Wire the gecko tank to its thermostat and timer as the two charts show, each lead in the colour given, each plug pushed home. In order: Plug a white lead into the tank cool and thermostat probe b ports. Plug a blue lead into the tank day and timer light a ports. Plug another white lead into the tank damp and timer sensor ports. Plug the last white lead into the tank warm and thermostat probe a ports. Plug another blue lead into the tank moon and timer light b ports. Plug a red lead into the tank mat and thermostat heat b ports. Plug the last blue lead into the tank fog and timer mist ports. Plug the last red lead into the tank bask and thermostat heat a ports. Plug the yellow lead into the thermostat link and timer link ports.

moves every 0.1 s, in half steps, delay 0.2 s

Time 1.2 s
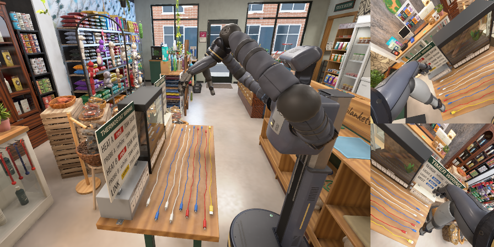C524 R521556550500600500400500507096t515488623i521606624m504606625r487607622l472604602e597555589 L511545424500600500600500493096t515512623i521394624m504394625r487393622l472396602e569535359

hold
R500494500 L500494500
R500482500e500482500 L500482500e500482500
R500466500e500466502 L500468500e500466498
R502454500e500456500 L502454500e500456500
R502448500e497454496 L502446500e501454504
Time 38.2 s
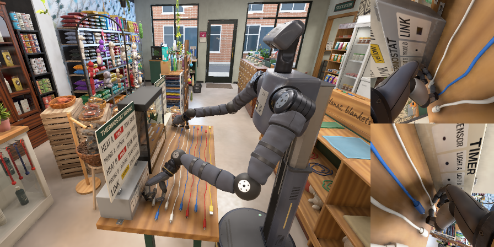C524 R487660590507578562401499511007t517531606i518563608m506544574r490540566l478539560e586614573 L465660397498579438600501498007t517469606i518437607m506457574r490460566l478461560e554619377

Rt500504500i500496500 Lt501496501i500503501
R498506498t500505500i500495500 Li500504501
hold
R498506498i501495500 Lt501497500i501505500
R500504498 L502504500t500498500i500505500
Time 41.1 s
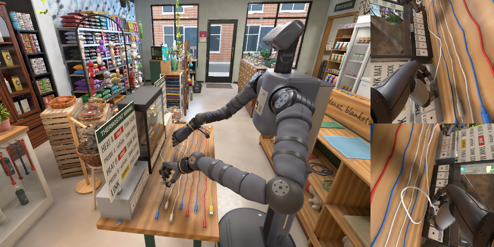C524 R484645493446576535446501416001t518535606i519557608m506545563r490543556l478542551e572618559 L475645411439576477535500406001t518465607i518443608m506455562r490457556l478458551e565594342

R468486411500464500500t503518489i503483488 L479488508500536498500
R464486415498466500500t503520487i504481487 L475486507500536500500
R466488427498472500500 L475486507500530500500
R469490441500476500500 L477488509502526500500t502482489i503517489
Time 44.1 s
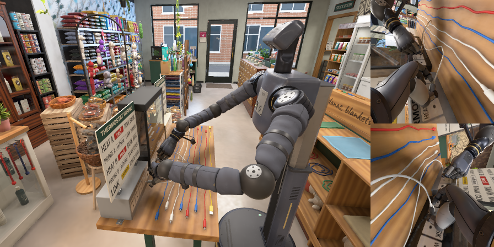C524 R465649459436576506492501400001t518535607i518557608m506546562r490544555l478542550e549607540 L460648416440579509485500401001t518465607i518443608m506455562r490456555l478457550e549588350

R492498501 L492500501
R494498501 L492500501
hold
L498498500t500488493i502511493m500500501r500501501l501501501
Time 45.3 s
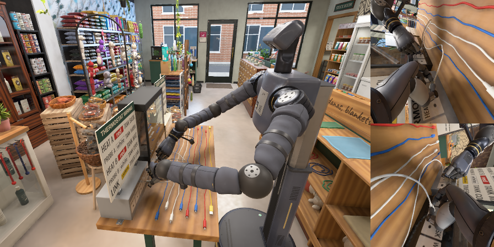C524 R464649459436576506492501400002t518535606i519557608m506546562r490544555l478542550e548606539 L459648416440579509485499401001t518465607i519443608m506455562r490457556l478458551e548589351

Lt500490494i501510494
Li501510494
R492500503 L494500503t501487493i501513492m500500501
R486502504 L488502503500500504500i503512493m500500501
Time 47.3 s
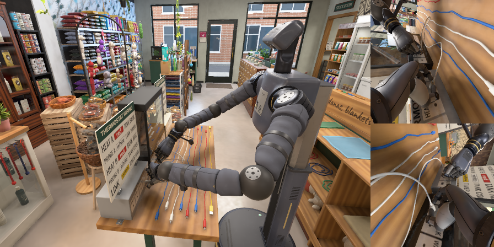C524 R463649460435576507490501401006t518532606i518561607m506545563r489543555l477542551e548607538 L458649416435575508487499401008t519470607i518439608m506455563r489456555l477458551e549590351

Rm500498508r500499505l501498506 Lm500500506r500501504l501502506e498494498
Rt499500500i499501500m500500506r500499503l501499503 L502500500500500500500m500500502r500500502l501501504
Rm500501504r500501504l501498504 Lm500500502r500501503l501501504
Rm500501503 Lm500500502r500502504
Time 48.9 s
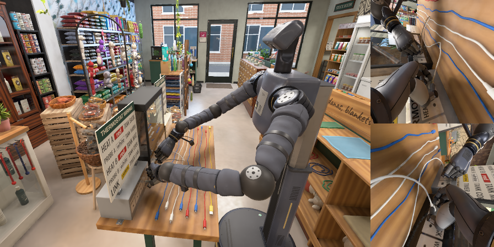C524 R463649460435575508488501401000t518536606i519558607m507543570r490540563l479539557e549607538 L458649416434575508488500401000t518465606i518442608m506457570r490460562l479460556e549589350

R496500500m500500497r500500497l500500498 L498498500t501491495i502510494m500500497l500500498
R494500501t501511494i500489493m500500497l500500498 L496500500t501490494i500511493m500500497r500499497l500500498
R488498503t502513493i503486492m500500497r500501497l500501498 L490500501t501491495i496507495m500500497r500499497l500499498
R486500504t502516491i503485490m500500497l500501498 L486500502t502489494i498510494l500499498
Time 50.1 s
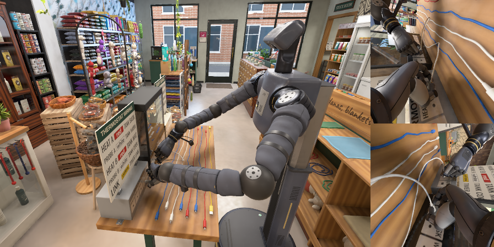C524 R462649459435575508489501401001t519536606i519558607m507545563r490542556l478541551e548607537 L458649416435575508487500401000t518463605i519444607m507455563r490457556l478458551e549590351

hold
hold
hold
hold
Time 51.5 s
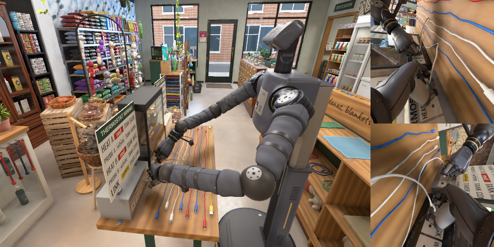C524 R462649460435575508488501401002t520535606i518558607m507545563r490542556l478541551e548607538 L459650416435575508487500401000t519463604i519445606m507455563r490457556l478458551e549590350

Ri500502500m500500501r500500501 Li499497500
R502500500t498499500m500499505r500498503l501498503 Lt500501499i500499500
R504498500m500498507r500498506l500498505 Lt499500500i500498500m500501505r500500503l500501504
R506498501i499501501m500498508r500499504l500499504 L500498500m500502507r500501504l500501503
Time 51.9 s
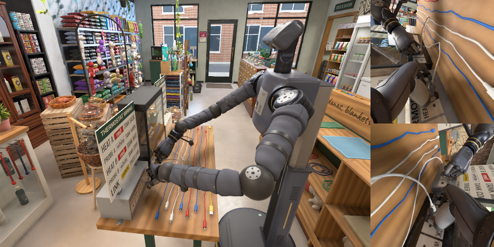C524 R462649460435575508488501401005t520532606i518561607m507545563r490542556l478541551e548607537 L458649416435575508487500401005t518468606i518440607m507455563r490457556l478458551e549590350

R504500502t499500500m500500506r500500503l500499502 L500498500500498500500t500500501m500501509r500502507l501502506
R502502502m500501504r500500502l500500502 L500498500i499499501m500500506r500501504l501501503
Rt499500500m500500502 Lm500499504r500499504l500500503
R502500500m500500502r500500502 Lr500500502l500500502
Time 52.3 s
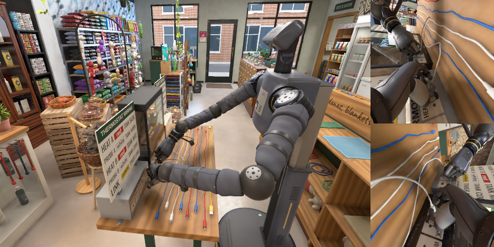C524 R463649460435575508488501401005t518532606i518562608m507543571r490541561l478540555e549608538 L458649416435575508488500401005t517468606i518438607m507457570r490459560l478460555e549589350

Rr500500502l501500502 Lm500500502r500500502l501501502
Rr500500502 Ll501501502
Rr500500502 L500500500r500500501
R500498500l500500501 Lr500501501
Rr500500501l500500501
Lr500501501
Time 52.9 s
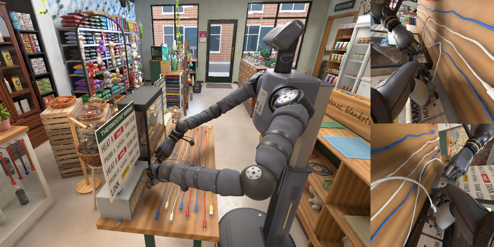C524 R463649460435575508488501401006t518532606i518562608m507543574r490540566l479539559e549608538 L458649416434575508488500401005t518468606i518438608m507457574r490460566l479461559e549589350

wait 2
Rt500505500i501495500 Lt500496501i501505500
hold
Ri501495500 Li501505500
Rt500498500i500499499 Lt500502499i500501499
Rt501506496i501492495m500500499r500500499l500500499 Lt500494495i501508495m500500498r500500499l500500499
Rt502514491i503485490m500500497r500500497l500500497 Lt502485491i503515490m500500497r500500497l501500497
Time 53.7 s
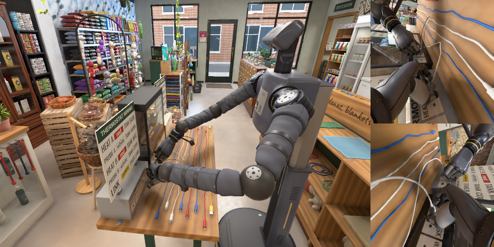C524 R463649460435575508488501401001t517535607i519559609m507543574r490540566l479539559e549608538 L458649416434575508488500401001t518465607i519441609m507457574r490460566l479461559e549589350

Rt503520487i504481487l501500497 Lt502479487i504519487m500500497
Rm500500497r500500497 Lt502481488m500500497r500500497
Rt503521487i505480487m500500497r500500497l501501498 Lt502483491i504517490m500500497r500500497l501499497
Ri504480486m500500497l501500498 Lt501488494i502513493m500500497
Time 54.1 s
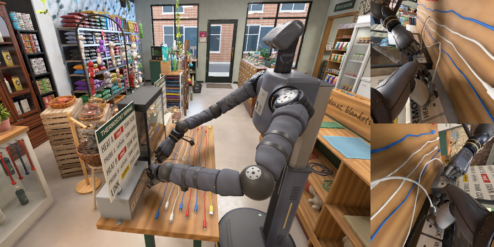C524 R463649460435575508488501401000t518535606i519558608m507543571r490540563l479539557e549608538 L458649416435575508488500401000t518464605i519442608m507457571r490460563l479461557e549589350

R498500500m500500497r500500497l500500498 L500498500t501492496i502510495m500500497r500500497
R494500503m500500497r500500497l500500498 L498498500m500500497r500499497l500500498
R491502505 L494498501m500500497l500500498
R487502506t502521486m500500497r500501497l500501498 L490498501
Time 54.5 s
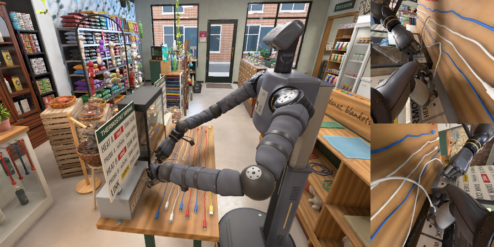C524 R463649459435575508488501401000t518535606i519558608m507543568r490540561l479539555e549608538 L458649416434575508488500401000t518464606i521444608m507457568r490460560l479460554e549589350

R485502506 L488498501t501490495i500510494m500500497r500499498l500499498
Lt501488493i501512492m500499498
R485502506m500501498r499501499l500501499 Lt501486492i502514490m500499498
L488498499t502484491i504516489m500499499r499499499l500499499
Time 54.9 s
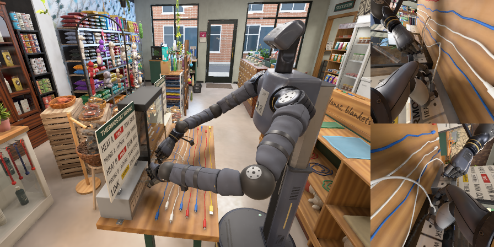C524 R463649459435575508489501401000t519535606i519558608m507543565r490541557l479540552e548607537 L458649416435575508488500401000t518465606i519443608m507457565r490459558l479460552e549590351

Lt502482489i504518487m500499499
Rm500501499r500502499 L490498499t502480488i504519486r500499499
Lr500499499
R487502508 L488498497
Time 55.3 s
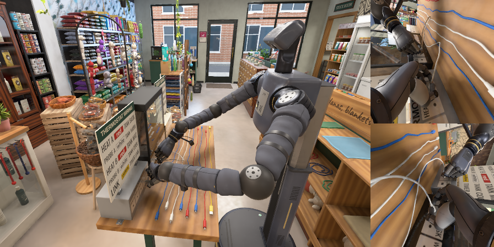C524 R462649459435575508489501401001t519535606i519558608m507544563r490542557l478541551e548607537 L458649416435575508488500401000t519464605i519443608m507455563r490458556l478459551e549590351

R485500508 L486500498
R481500510 L484500498
R477502511 L478498498
R471504511500502502500 L472498499500498502500
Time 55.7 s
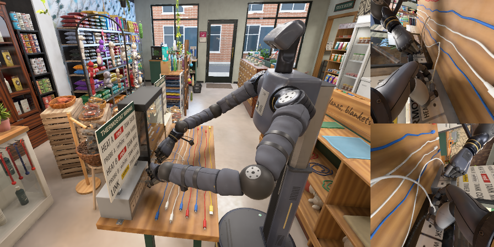C524 R462649460435575508489501401001t519535606i519558608m507545562r490543556l478541551e548607537 L457649416435575508487500401000t519464605i518443608m507455563r490457556l478458551e548590351

R467504514500502504500 L468496498500498504500
R473506513501500506500 L470494497501498508500t501483491
R475506513501500510500 L472494499501498512500
R477506513501502508500 L472492499501498512500
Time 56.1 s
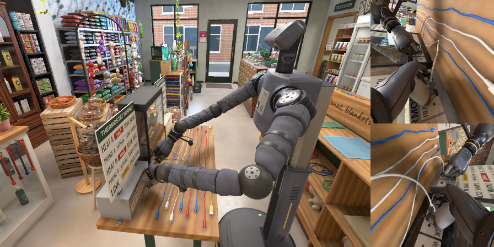C524 R461649460433574508489500401001t520535606i519558607m507545562r490543556l478541551e547606537 L456650416434575508487500401000t520462603i519443607m507455563r490457556l478458551e548591353

L474492499
R477506513
Li504517489
hold
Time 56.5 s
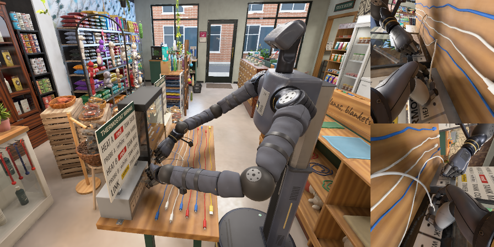C524 R461649460430571508489500401001t521535606i519558607m507545562r490543556l478541551e549608537 L456650416430571509487499401000t520461603i519444606m507455563r490457556l478458551e549592352

L482492500t500492496i502509495
L496496500500500500500t500501500i500501500
L500498500t500502500i500499500
L498500502t500503500i499498499
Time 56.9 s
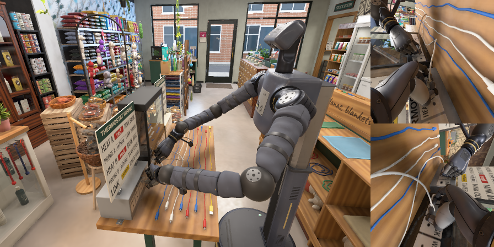C524 R460649460430571507489500401001t521535606i519558607m507545562r490543556l478541551e549608537 L456650416430570509487499401000t521462603i520444607m507455563r490457556l478458551e549592352

Lt500502501i500498499
L498500500500502498500t500502501
L498502500i500500499
L498504500500500498500
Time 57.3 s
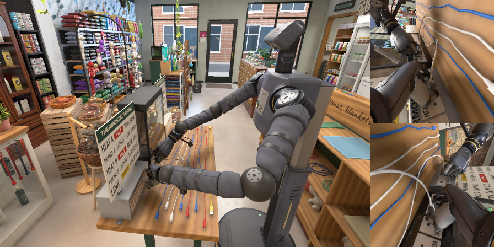C524 R460649460430571508489500401001t521535606i519558607m507545562r490543556l478541551e548607537 L456649416430571509487499401002t521465604i519441606m507455563r490457556l478458551e550592351

L500502502500498496500t499500498i499501499
L504500502499498492500t499500499
L506498501499498492500
L504498502499498494500t500499499
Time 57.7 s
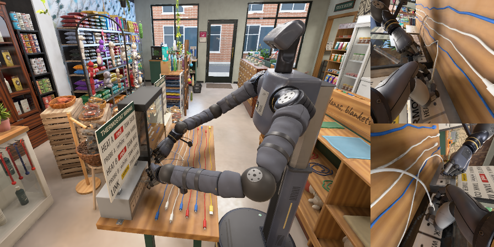C524 R460649460430571508489500401001t521535606i519558607m507545562r490543556l478541551e548607537 L457649416431572509487499401003t520466604i518441606m507455563r490457556l478458551e550591351

hold
L498502502500500498500
Lt500499500
hold
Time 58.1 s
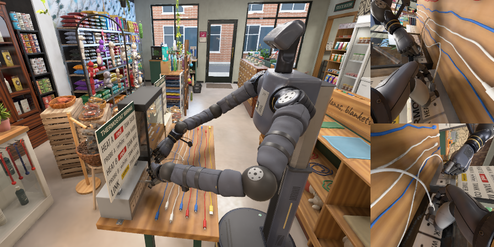C524 R460649460430571508489500401001t521535606i519558607m507545562r490543556l478541551e548607537 L458649416434574508488500401002t520465603i519441606m507455563r490457556l478458551e550590350

hold
hold
hold
L492504503
L490506503
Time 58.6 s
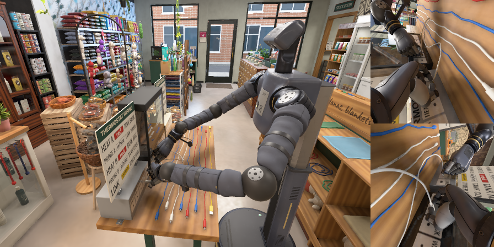C524 R460649460430571508489500401001t521535606i519558607m507545562r490543556l478541551e548607537 L458648416434574508488500401001t520465603i518441606m507455563r490457556l478458551e550590350

hold
Li500501500
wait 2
Lt498496501i500503500m500502510r500502509l501502508
Lt498492498i501507497m500501507r500502506l501502506
Lt499489496i502509496m500500503r500500502l500500502
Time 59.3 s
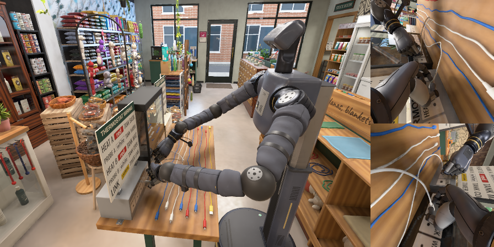C524 R460649460430571508489500401001t521535606i519558607m507545562r490543556l478541551e548607537 L458649416434574508488500401001t520465603i518441606m507455563r490457556l478458551e549590351

Lt500487494i502511494m500500497r500500497l500500498
Lt501486492i503513493m500500497r500500497l501499498
Lt501484491i503515491m500500497r500499497l500499498
L494502503t502482489i504517490m500500497r500499498l500499498
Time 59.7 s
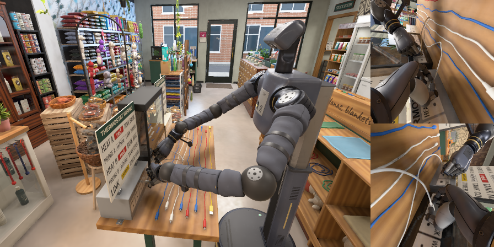C524 R460649460430571508489500401001t521535606i519558607m507545562r490543556l478541551e548607537 L458649416434574508488500401000t519464605i519441607m507456568r490459560l478460555e549590351

L492498503t502481488i504517489m500500497r500499498
L490498503t502479487i504519488m500499498r500499498l500499498
L486498504
L484498504
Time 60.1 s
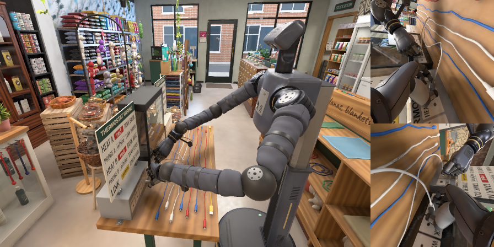C524 R460649460430571508489500401001t521535606i519558607m507545562r490543556l478541551e548607537 L458648416434575508488500401000t519464605i518441607m507456564r490458557l478459552e549590351

L482498504
hold
L484498502
hold
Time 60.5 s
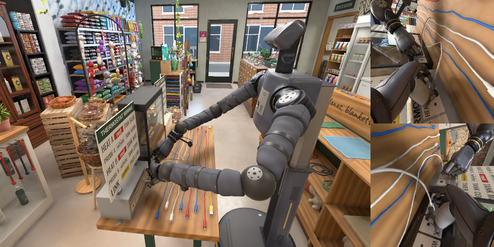C524 R460649460430571508489500401001t521535606i519558607m507545562r490543556l478541551e548607537 L458648416434575508488500401000t519463605i519441607m507455563r490457556l478458551e549590351

hold
L484498502
L482498500
L478496500
L476496503
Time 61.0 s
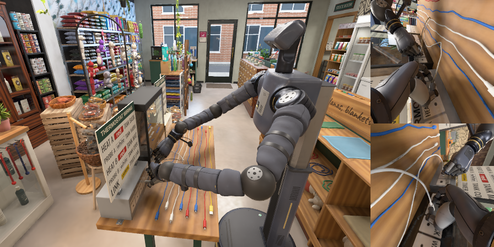C524 R460649460430571508489500401001t521535606i519558607m507545562r490543556l478541551e548607537 L458648416434575508488500401000t520463605i519441607m507455563r490457556l478458551e549590351

L474496503
L474496501500498504500
L476498501501498508500e496500502
L480500500501500512500e502502500
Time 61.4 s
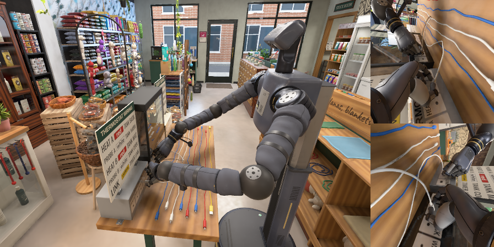C524 R460649460430571508489500401001t521535606i519558607m507545562r490543556l478541551e548607537 L456647416434575508488500401000t520462605i519441607m507455563r490457556l478458551e548590352

hold
Lt502484490i503514492
Lt498502503i499499504m499501511r500503510l501503509
Lt498500503i499501504
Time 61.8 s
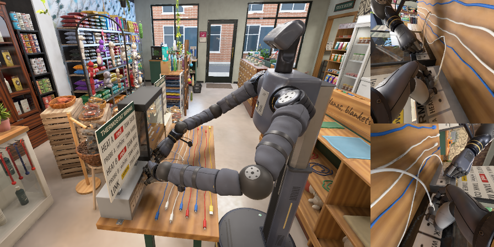C524 R460649460430571508489500401001t521535606i519558607m507545562r490543556l478541551e548607537 L454646416430571509488500401000t519457603i520447604m507455563r490457556l478458551e548590352

Li500501503
R494504503500500500500 L494504503t500498499i500502500l500500502
Lt502488492i502510494m500500498r500499498l500500498
R494504503 Lt503481486i504516488m500500497r500500497
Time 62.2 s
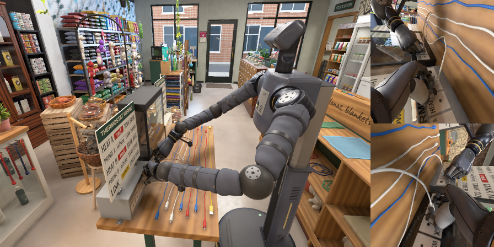C524 R460649460430571508489500401001t521535606i519558607m507545562r490543556l478541551e548607537 L454646416430571509488500401000t518459606i519447607m506457573r490460565l479461559e548590352

Lt503480485i504518487r500500497l501500497
Lt503480486m500500497r500500497l501499497
Lm500500497r500500497
Lm500500497r500500497l500500498
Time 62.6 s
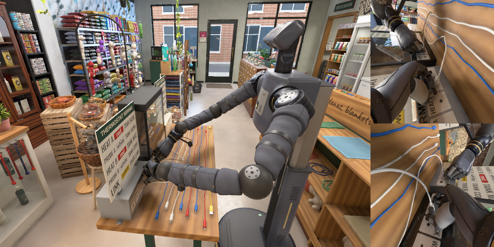C524 R460649460430571507489500401001t520535606i519558607m507545562r490543556l478541551e548607537 L453646416430571509488500401000t518458605i519448606m506456571r490460563l479461557e548590352

Lm500500497r500500497l500500498
Lm500500497l500500498
Lm500500497r500499498l500499498
hold
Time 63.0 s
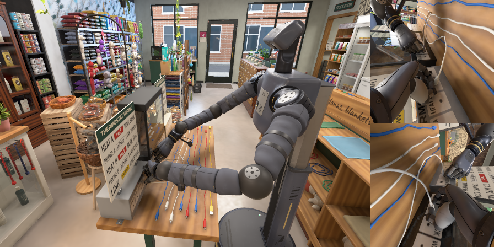C524 R460649460430571507489500401001t520535606i519558607m507545562r490543556l478541551e548607537 L453646416430571509488500401000t518457606i519448607m506456567r490460560l479460554e548590352

Lt503483488i503515489
Lt501495496i501505496m500501503r500500503l501501502
Lt500507500i499494500m500500508r500501504l500501504
Lt500511502i499490501m500500508r500500508
Lr500500507
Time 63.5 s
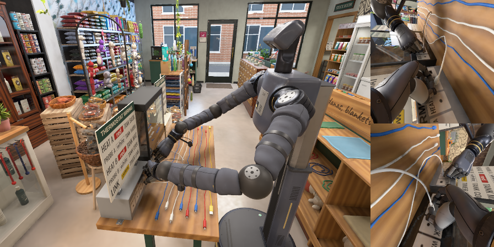C524 R460649460430571507489500401001t520535606i519558607m507545562r490543556l478541551e548607537 L453646416430571508488500401000t518458605i519448606m506457566r490460559l479460553e548590352

Lt500506501i499493502r499499505l500500502
Li499498501m500500502r499499504
Ll500500502
hold
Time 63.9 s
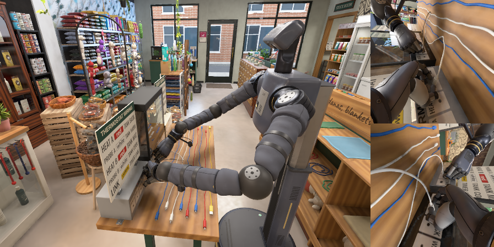C524 R460649460430571507489500401001t520535606i519558607m507545562r490543556l478541551e548607537 L453646416430571509488500401006t518468607i518437608m506457573r490460567l478460557e548590352

Ll501500501
Lr501500500l501500501
hold
L498502500r501500499
L500502498
L504508498500498496500r500500498
L512514499499498492500r500501498
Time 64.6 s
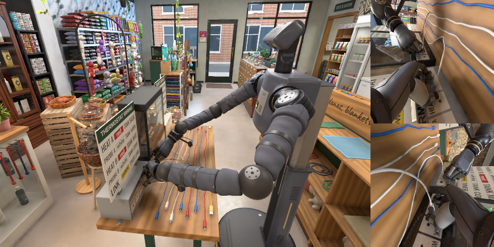C524 R460649460430571507489500401001t520535606i519558607m507545562r490543556l478541551e548607537 L454646416430571509488500401006t518468606i518437608m506457574r490459568l479460559e548590351

L516516500499500490500
L512514501499500492500
L506508499
hold
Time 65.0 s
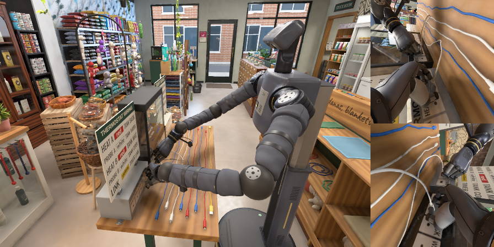C524 R460649460430571507489500401001t520535606i519558607m507545562r490543556l478541551e548607537 L457649416433574508488500401006t518468606i518437608m506457574r491460566l479460559e549590351

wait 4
L500500500
hold
hold
hold
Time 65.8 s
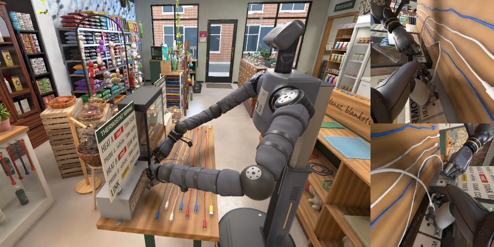C524 R460649460430571507489500401001t520535606i519558607m507545562r490543556l478541551e548607537 L457649416434575507489500401006t518468606i518437608m506457574r491460566l479460559e549590351

L498500502
L498498504
hold
hold
hold
